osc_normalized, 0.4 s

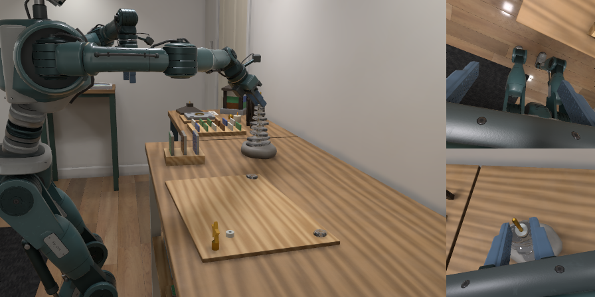R 700 -100 184, 69 13 -71, 18 -98 0, 26. L 309 170 250, 0 0 -100, 0 -100 0, 110. Base. Camera 19 -1359 387, 39 89 -25, 92 -39 2

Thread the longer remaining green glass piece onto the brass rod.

[-0.205, -0.106, 0.061, -0.001, 0.001, -0.093, 0.37, 0.000, 0.000, 0.000, 0.000, 0.000, 0.000, -1.00, 0.000, 0.000, 0.000]
